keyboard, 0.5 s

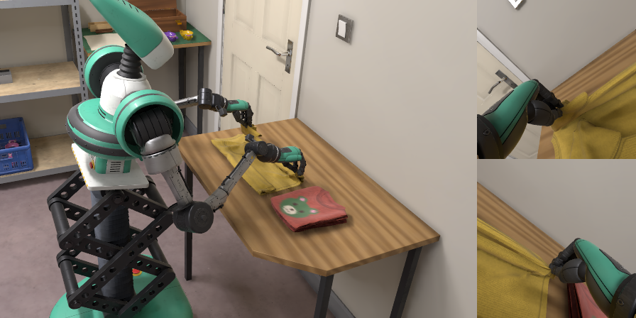R 257 977 1591, 39 90 19, 81 -43 40, 0, tips 14 45 123, 22 50 126, 2 51 126, -12 47 122, -27 49 109. L 87 936 1849, 39 90 19, -81 44 -39, 0, tips 14 -41 124, 22 -51 126, 3 -51 126, -12 -47 122, -27 -49 109. Base. Camera 1799, 3 51 86, 100 -5 0

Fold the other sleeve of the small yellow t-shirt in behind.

R> a12 f5 s6 i2 l3 L> a18 f10 s8 i1 l3
